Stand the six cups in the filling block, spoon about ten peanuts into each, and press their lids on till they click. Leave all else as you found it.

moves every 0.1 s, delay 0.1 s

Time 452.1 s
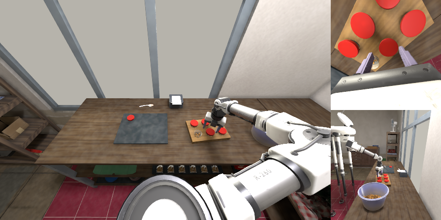C545 R573655361500600501589500455071e583559279 E499545

R449495514500492500500
R445498515500491500500
R444500515500491500500
R445501515500492500500
R444502515500492501500
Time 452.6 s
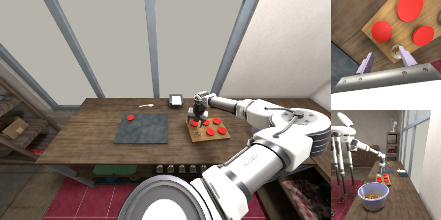C545 R546652368500600500595500468071e578556290 E499545

R445503515500492501500e479501533
R445504515500491500500e477501533
R445504515500491500500
R445505515500492500500
R445506514500492500500
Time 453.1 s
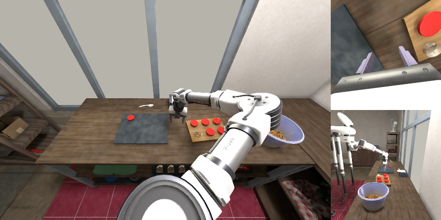C545 R517654376500600500599500483071e567557308 E499545

R445505514500491500500
R445505515500491500500
R445506515500491500500
R445507515500492500500
R445507515500492501500
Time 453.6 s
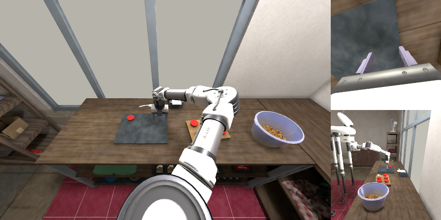C545 R488657384500600499600500499071e550563324 E499545

R445507515501491501500
R445507514501491500500
R445506514500492500500
R445506514500492500500
R446506515500491500500
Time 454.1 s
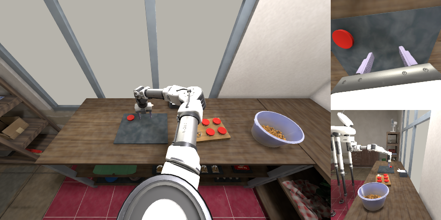C545 R459661392500600499599500514071e527571337 E499545

R446506515501491500500
R450506513501492500500
R456505511500493500500
R468503509500495501500
R479502506
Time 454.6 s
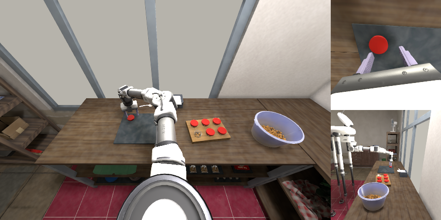C545 R433663399500600499596500528071e500580341 E499545

R490501504501499500500
R496500501
R499500500
hold
hold
R500508500
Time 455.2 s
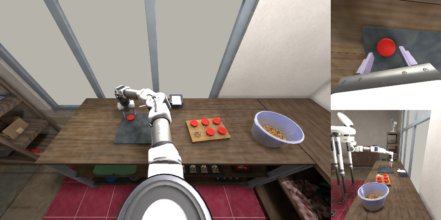C545 R429664400500600500595500530071e493582341 E499545

R500515501
R500517500
R501514501
R501509500
R500504500
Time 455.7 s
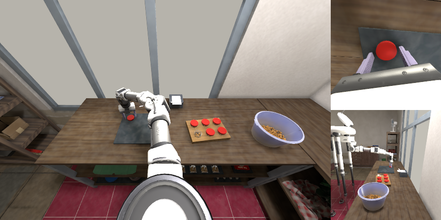C545 R429670400500600500595500530071e492585340 E499545

hold
R500500500500500500460
R500500500500500500460
R500500500500500500460
hold
R500500500500500500460
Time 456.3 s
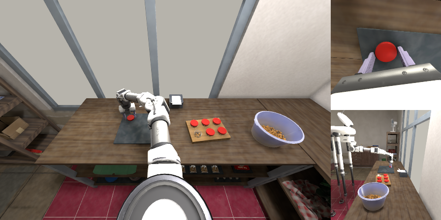C545 R429671400500600500595500530058e492586340 E499545

R500500500500500500490
R500500500500500500490
R500500500500500500490
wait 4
R500493500
R503485499
R517484496500502500500
R533488492500505500500
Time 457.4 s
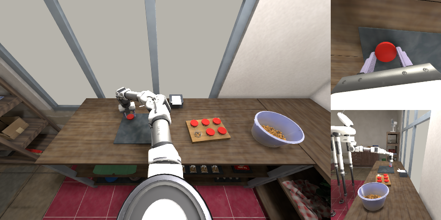C545 R430667400500600500596500530057e493584341 E499545

R544490489500507500500
R549491486500507500500e551479496
R551491485499507500500
R552491486499508500500
R552491486499508500500
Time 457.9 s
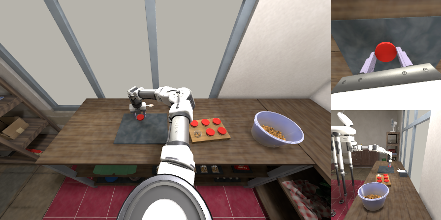C545 R454662393500600500598500518057e517574339 E499545

R552490486500508500500
R551489486500508500500
R551489486499508500500
R551490486499507500500
R552490486500507500500
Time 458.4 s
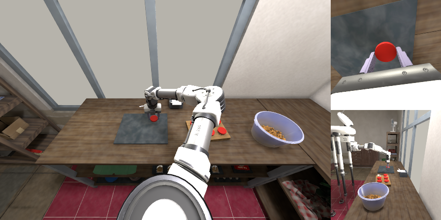C545 R481657386500600500600500503057e542566330 E499545

R552491485500508500500
R552492485499508500500e531485472
R552493486499508500500e529486471
R552493486500508499500
R552494486500507500500
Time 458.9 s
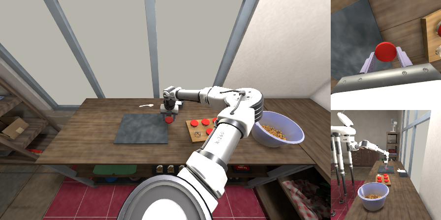C545 R509652378499600500599501489057e560559315 E499545

R552497486500507500500
R552499486500508500500
R552500485499508500500
R552502485499508500500
R551504486500508499500
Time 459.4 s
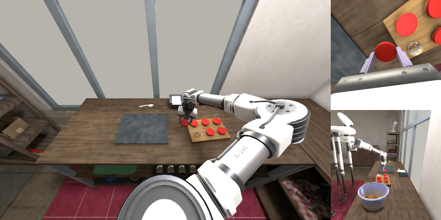C545 R536651370499600500597501475057e573556298 E499545

R547506487500507499500
R541506488500506500500
R530506492500504500500
R519504495500502500500
R509502498
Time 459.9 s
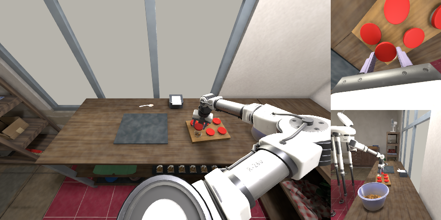C545 R557654365500600500594500465057e580557286 E499545

R504501499500501500500
hold
hold
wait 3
R497501493
R493502487
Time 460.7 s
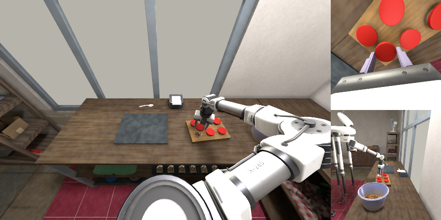C545 R559654364500600500593500464057e581557285 E499545

R492503484
R493503486
R496505491
R499506496
R500507499
